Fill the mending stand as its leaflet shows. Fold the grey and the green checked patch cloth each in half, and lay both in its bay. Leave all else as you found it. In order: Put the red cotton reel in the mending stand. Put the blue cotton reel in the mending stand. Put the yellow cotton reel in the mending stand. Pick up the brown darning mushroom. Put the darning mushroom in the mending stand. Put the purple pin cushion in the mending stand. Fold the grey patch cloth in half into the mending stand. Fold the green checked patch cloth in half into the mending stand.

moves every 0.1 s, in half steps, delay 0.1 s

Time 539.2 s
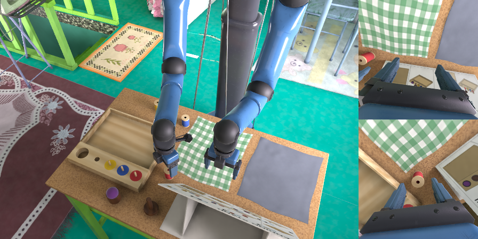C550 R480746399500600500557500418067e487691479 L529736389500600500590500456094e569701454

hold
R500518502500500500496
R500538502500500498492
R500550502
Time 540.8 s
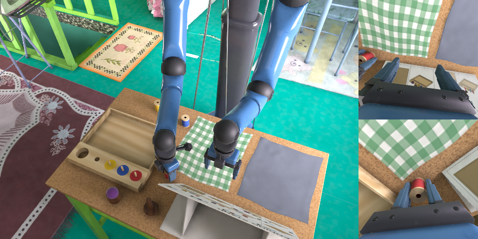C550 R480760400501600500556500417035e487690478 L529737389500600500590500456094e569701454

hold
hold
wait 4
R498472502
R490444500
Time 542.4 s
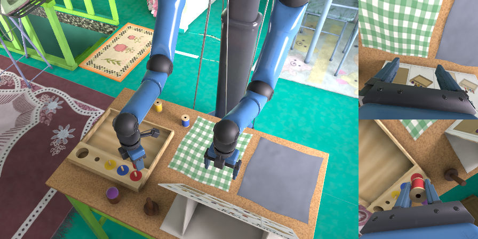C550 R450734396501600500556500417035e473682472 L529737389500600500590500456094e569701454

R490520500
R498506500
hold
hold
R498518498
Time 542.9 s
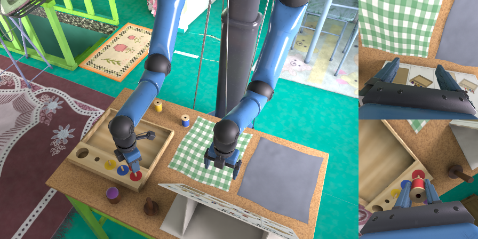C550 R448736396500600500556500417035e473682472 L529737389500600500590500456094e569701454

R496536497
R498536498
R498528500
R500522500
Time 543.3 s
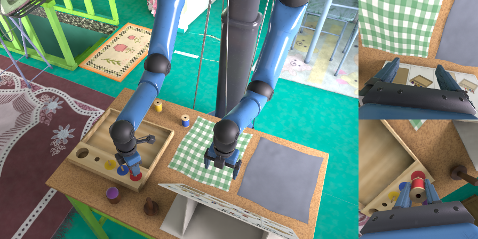C550 R448743395500600500556500417035e472681471 L529737389500600500590500456094e569701454

R500520502
R500526500
R500534500
R500530500
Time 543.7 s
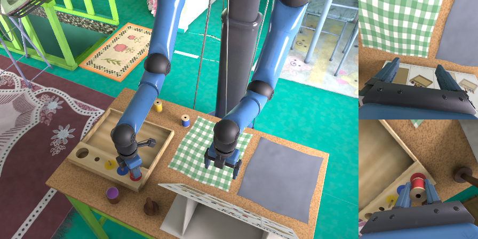C550 R448749395500600500556500417035e472681471 L529736389500600500590500456094e569701454

R500520500
R500510500
hold
hold
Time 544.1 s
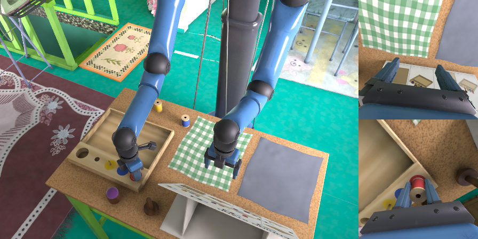C550 R448751395500600500556500417035e472680470 L529736389500600500590500456094e569701454

hold
R500510500500500500511
hold
hold
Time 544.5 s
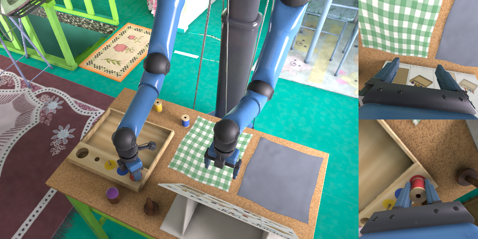C550 R448751395500600500556500417035e472680470 L529736389500600500590500456094e569701454

hold
hold
hold
hold
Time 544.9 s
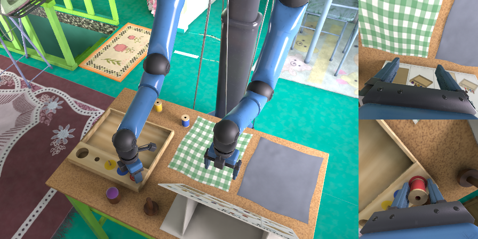C550 R448753395500600500556500417046e472680470 L529737389500600500590500456094e569701454

hold
hold
hold
R500472500
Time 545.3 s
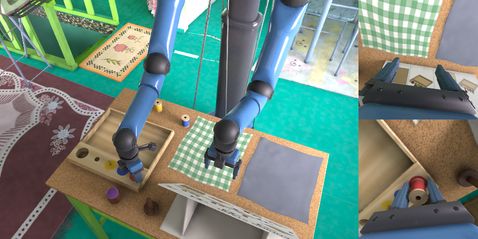C550 R448753395500600500556500417046e472680470 L529736389500600500590500456094e569701454

R502444502500498500500
R513432519498492502500
R529434540498484502504
R545462564498474502500
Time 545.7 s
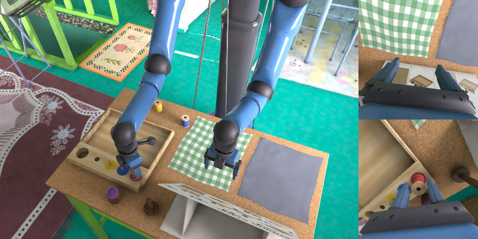C550 R450741398499600499560499420046e475687476 L529737389500600500590500456094e569701454

R556494578495466503507
R563512585495462503500
R563514585495462503503
R561512583493462503500
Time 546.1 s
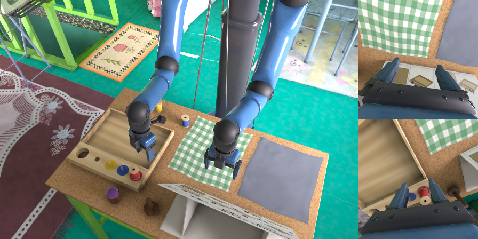C550 R462739415498600494578498437056e483701496 L529737389500600500590500456094e569701454

R559512583493464503500
R561512585495464503500
R561512583495462503505
R561512583495462503500
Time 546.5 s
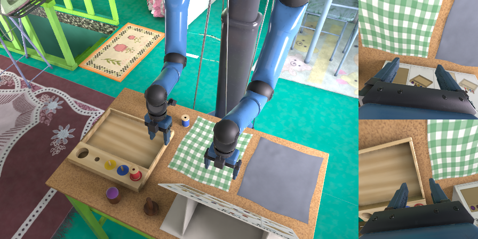C550 R475742433498599488592498461061e490708517 L529737389500600500590500456094e569701454

R561512583496462501503
R561512583494462501500
R561510583493464503500
R555510576495468503500
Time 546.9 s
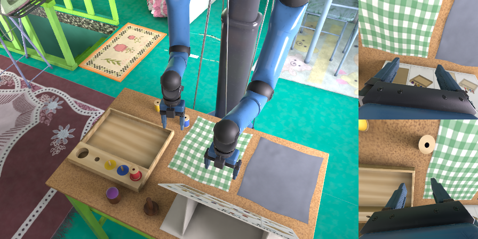C550 R490744453500598482600499493064e493710540 L529737389500600500590500456094e569701454

R547508564496472501500
R532506543498482500500
R516504521498492500503
R507502507500496500500
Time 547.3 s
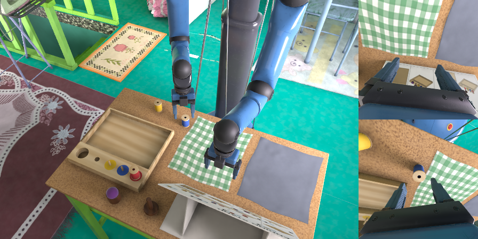C550 R497745463501598480600500507064e492708553 L529736389500600500590500456094e569701454

hold
hold
hold
hold
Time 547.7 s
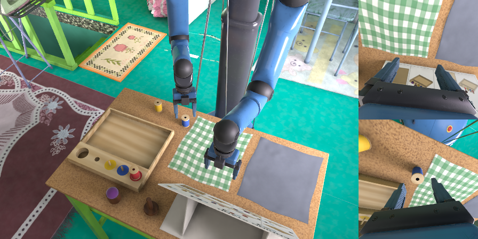C550 R497746464501598480600500508067e492708553 L529737389500600500590500456094e569701454

hold
R500516500500500500496
R500534500500500500492
R500544502
R502548502498502498500
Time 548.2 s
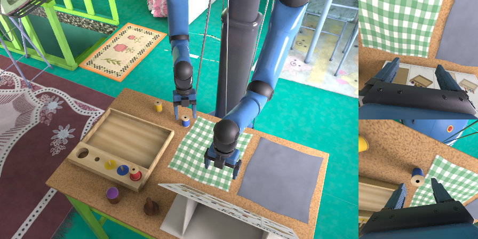C550 R497751463501598480600500508059e492708554 L529737389500600500590500456094e569701454

R502542502
R500530502500500500500
R500514500
hold
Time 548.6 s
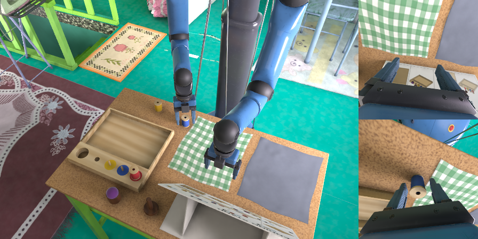C550 R497759464502598480600499507059e492707555 L529736389500600500590500456094e569701454

hold
R500500500500500500460
R500500502500500500460
R500500500500500500460
R500498500
R500498500500500500460
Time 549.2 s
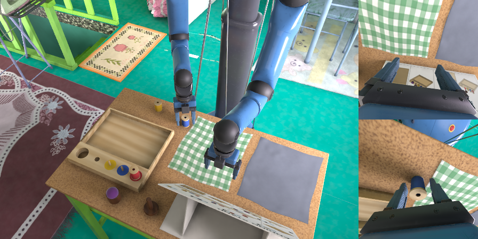C550 R497759464502598480600500508045e492707555 L529736389500600500590500456094e569701454

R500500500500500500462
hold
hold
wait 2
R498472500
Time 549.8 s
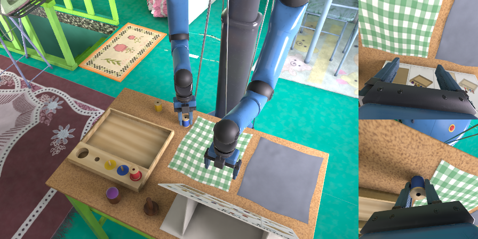C550 R497759464502598480600500508034e492707555 L529736389500600500590500456094e569701454

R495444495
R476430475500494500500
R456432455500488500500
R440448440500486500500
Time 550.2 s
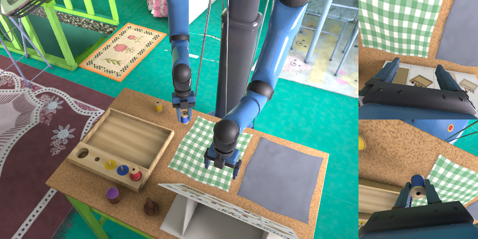C550 R492745459503598480599499512035e493709548 L529736389500600500590500456094e569701454

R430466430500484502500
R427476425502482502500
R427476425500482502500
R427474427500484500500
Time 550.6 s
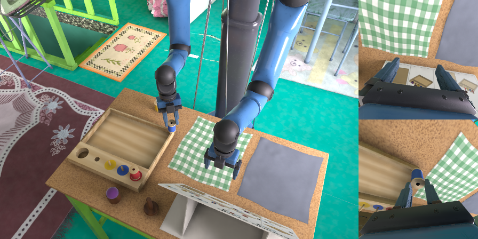C550 R479739445505598481597499523034e491710527 L529737389500600500590500456094e569701454

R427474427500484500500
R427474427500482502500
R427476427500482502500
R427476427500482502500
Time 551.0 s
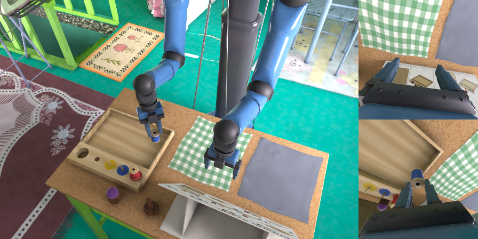C550 R462734428508598482593499536034e482705506 L529736389500600500590500456094e569701454

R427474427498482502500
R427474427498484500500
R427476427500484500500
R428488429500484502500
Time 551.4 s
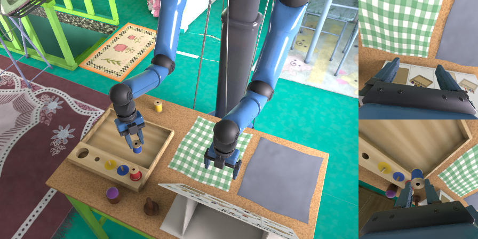C550 R446729412511598483588499548034e471694489 L529737389500600500590500456094e569701454

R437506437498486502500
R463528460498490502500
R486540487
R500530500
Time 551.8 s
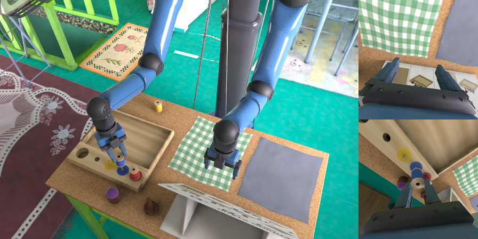C550 R435732401512598484582499557034e465687481 L529737389500600500590500456094e569701454

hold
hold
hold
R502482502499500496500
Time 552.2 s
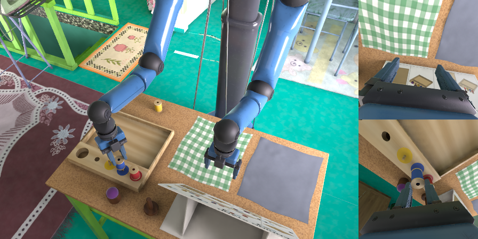C550 R435734401511598483583501556034e465687481 L529736389500600500590500456094e569701454

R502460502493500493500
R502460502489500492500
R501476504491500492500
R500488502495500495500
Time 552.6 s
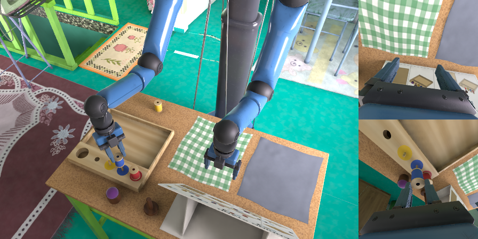C550 R435727401516596478583499556034e464688483 L529737389500600500590500456094e569701454

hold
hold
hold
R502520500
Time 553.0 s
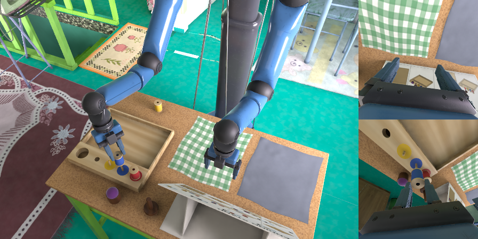C550 R435727401517596477582499557034e463688483 L529737389500600500590500456094e569701454

R502536498
R500536498
R500528500
R500528502
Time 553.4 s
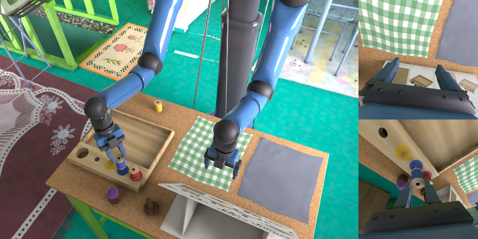C550 R435733401517596477582499557034e464689483 L529736389500600500590500456094e569701454

R500532502
R500532500
R500526500
R500514500
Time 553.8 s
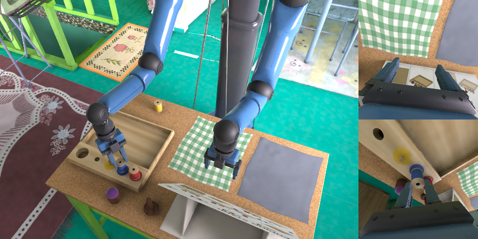C550 R435740401517596477582499557034e464689484 L529737389500600500590500456094e569701454

hold
hold
R502500500500502500512
hold
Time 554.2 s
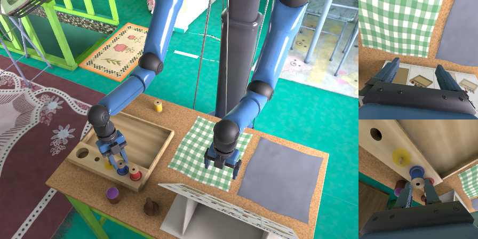C550 R435741401517596477583499556034e464689484 L529737389500600500590500456094e569701454

hold
hold
hold
hold
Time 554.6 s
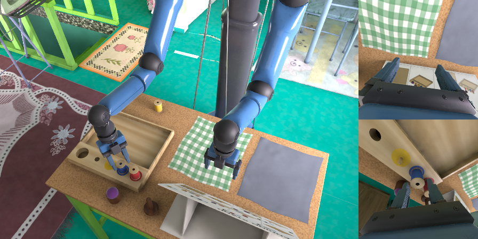C550 R435741401517596477583499556046e465690484 L529737389500600500590500456094e569701454

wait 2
R498472500
R499446504498500500500
R506432522495500503500
R516438544495500507504
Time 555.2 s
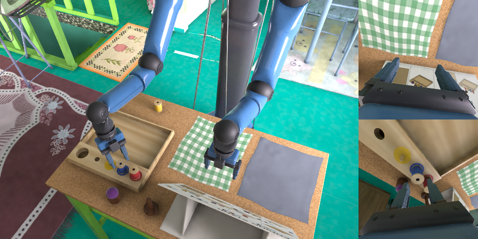C550 R435734402517595475583500556046e465691486 L529737389500600500590500456094e569701454

R526470568490500510500
R530506587489500514507
R534524598493500513500
R534526600496500511508
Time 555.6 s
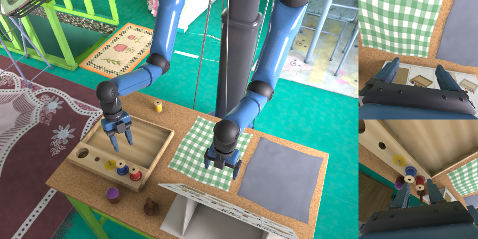C550 R441729417508595469583511555053e475703504 L529737389500600500590500456094e569701454

R534526600500500508500
R536526601505500507503
R535526603507502507500
R535526603509502506500
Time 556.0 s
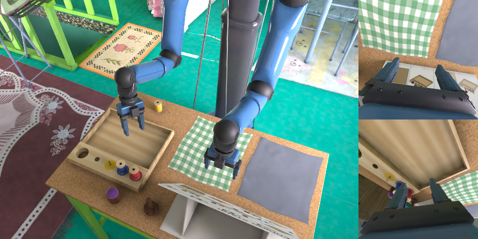C550 R449735442501595470582517555058e487709524 L529737389500600500590500456094e569701454

R535526603511500504500
R535526603513500505505
R535526603516502503500
R537526603518500499500
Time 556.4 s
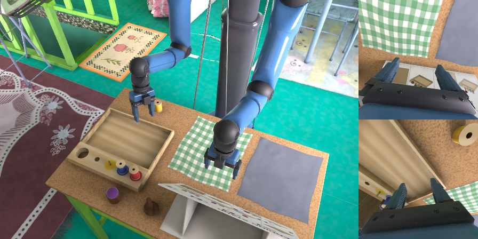C550 R455740462497597477582515555063e497709542 L529737389500600500590500456094e569701454

R537524603523500498500
R536522599527500497503
R529518581523500494500
R520514557517500495500
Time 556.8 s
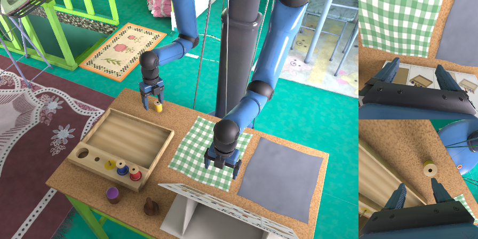C550 R463745484499600494582504557066e505707554 L529736389500600500590500456094e569701454

R509506528
hold
R500500500
hold
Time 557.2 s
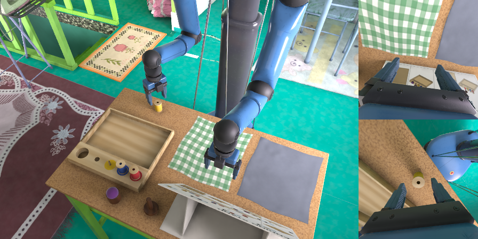C550 R465746489500600499582500557066e506706556 L529737389500600500590500456094e569701454

R500502500502500500497
R502516500
R502534500
R502546500500502500500
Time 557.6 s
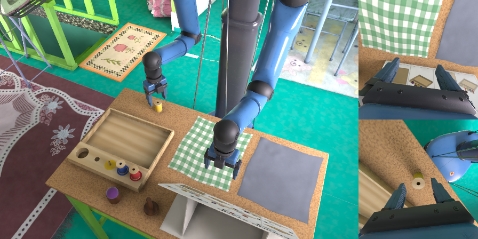C550 R465750489500600500582500557063e506706556 L529737389500600500590500456094e569701454

R502548500500502500495
R502540500
R502530500
R500516500
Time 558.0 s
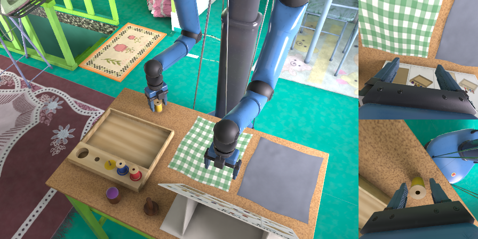C550 R465759489500600500583500556058e507706557 L529737389500600500590500456094e569701454

R500504500
hold
R500498500500500500460
R500498500500500500460
R500500500500500500460
hold
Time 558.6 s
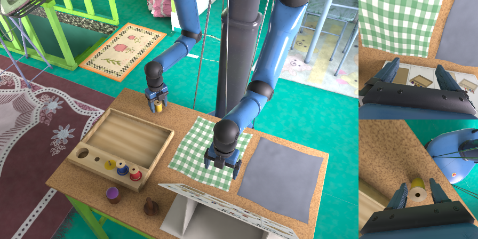C550 R465760489500600500583500556056e507706557 L529737389500600500590500456094e569701454

R500500500500500500460
R500498500500500500465
hold
hold
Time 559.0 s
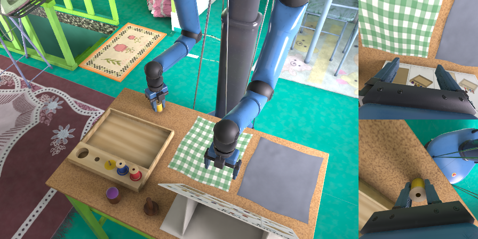C550 R465760489500600500583500556034e507706557 L529737389500600500590500456094e569701454

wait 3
R500472498
R496442491498500502500
R480430466493500505500
R465432438488500508500
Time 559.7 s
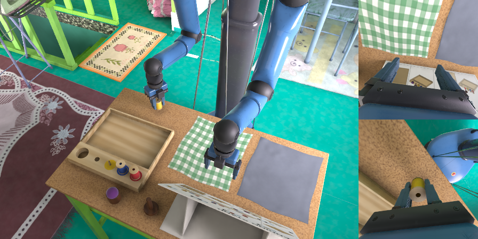C550 R465752487499600499583502556034e505707555 L529736389500600500590500456094e569701454

R453450418484500509500
R447468406484500511500
R446476402486500508500
R446476402489500506500
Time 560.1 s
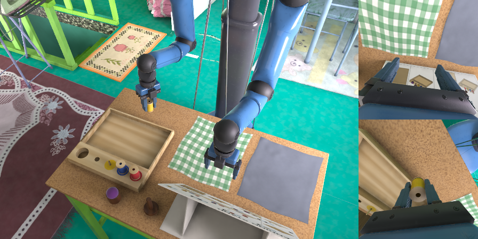C550 R454742469492599488582514556034e496710539 L529737389500600500590500456094e569701454

R445474404
R447474406
R449476407
R449476407
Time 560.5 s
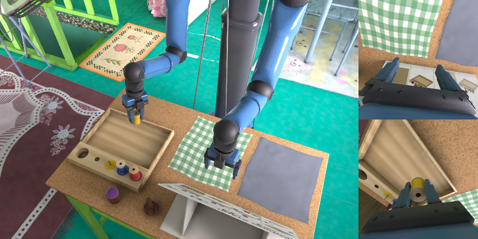C550 R441736445491598484582517555034e484708518 L529736389500600500590500456094e569701454

R449476407500500500500
R449474407502500498500
R448474409507500495500
R450478411511500494500
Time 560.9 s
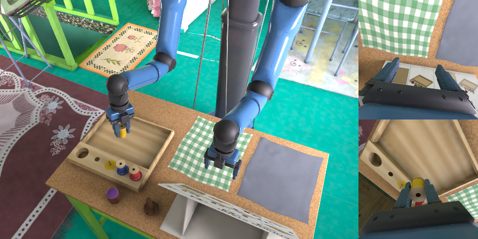C550 R430731424493599488582513555034e472699497 L529736389500600500590500456094e569701454

R455490418514500492500
R459500427516500491500
R471518450512500492500
R490538480507500495500
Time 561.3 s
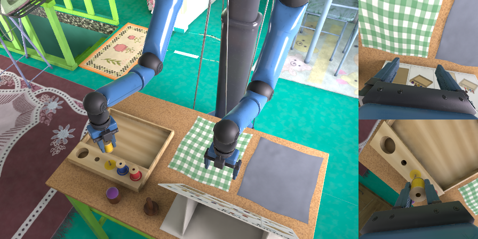C550 R421730409498600498583503556034e461683478 L529737389500600500590500456094e569701454

R500538500504500499500
R501518504
hold
hold
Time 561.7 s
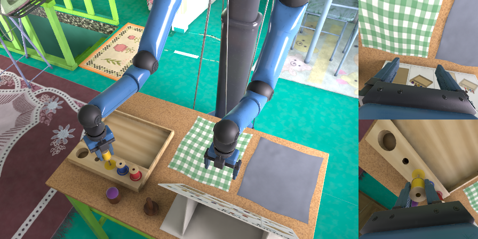C550 R421736408500600501583500556034e461682477 L529736389500600500590500456094e569701454

R500504500
R500518500
R502530502
R502530502
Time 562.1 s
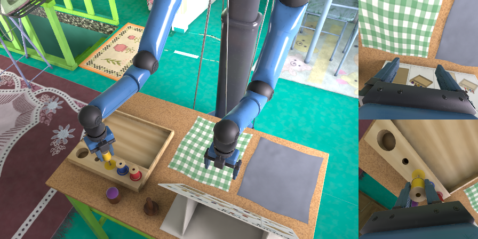C550 R421739408500600501583500556034e461682478 L529737389500600500590500456094e569701454

R500524502
R500520500
R500518500
R502524500
